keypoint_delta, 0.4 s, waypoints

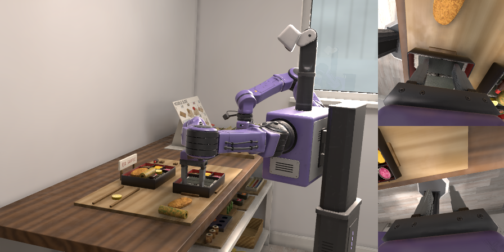R 252 408 1877, 0 100 0, 34 0 94, 42. L 34 490 1595, 0 100 0, -94 0 34, 58. Base. Camera 542, 1 17 99, 100 -4 0

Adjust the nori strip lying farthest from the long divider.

R500500500 L499483499500499499500499499 B500500500
